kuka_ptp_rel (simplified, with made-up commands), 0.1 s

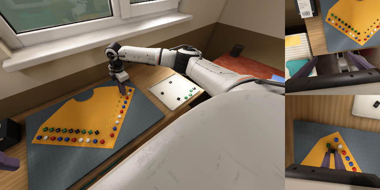R joints 73 32 -77 71 -105 89 -52, 561 -218 834, 0 0 -100, -100 0 0, 15. L joints 104 59 -81 126 -71 102 -110, 339 230 1040, 0 0 -100, 0 -100 0, 128. Torso joints 357. Base. Camera 131 -47 1323, 52 -39 -76, -60 -80 0

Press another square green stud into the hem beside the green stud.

R: PTP_REL {A1 0.03, A2 -0.24, A3 0.01, A4 -0.37, A5 0.07, A6 0.03, A7 -0.18}
R: GRIP(30.0)
